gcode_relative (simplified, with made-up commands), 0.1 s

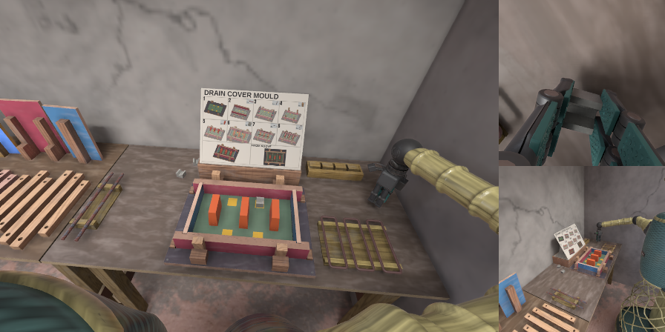R 522 -865 808, 1 0 -100, 44 -90 0, 28. Base. Camera 66 -222 1492, 72 -19 -67, -23 -97 3

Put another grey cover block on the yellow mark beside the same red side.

G91 G1 X1.9 Y7.4 Z21.1 A-0.2 B-0.2 C2.2 S23.4
